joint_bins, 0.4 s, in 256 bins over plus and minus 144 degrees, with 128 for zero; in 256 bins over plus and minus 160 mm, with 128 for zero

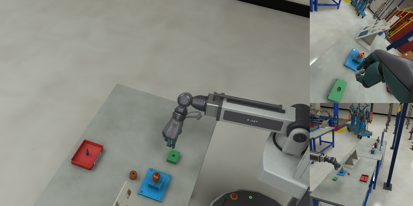R joints -13 86 36 36 -80 -82, 535 225 974, 0 -1 -100, -1 100 -1, 6, tips 15 37 121, 24 58 122, 6 57 123, -8 29 64, -17 31 56. Torso joints 706. Camera 158 1344 2378, 29 -66 -70, -88 -47 8

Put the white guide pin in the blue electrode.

120 128 164 128 128 129 0 128 130 128 128 127 128 128 127 128 128 128 128 128 128 128 128
